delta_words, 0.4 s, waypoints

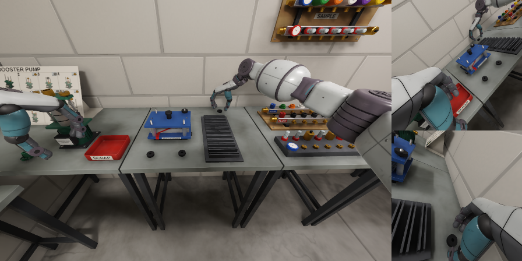R 151 372 726, -1 100 0, -86 -1 52, 48, tips 21 23 153, 33 92 154, 9 92 155. L -354 233 257, 0 100 1, -27 1 -96, 60, tips 21 -18 153, 30 -98 154, 5 -98 154. Base. Head -1 37. Camera 1231, 0 61 79, 100 0 0

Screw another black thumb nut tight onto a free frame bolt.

R right 2 down 17 near 1 tipaway 0 close 13t500507500i500494500m500492500 L right 0 open 1t500500500i500499500m500500500 B500500500 E500500
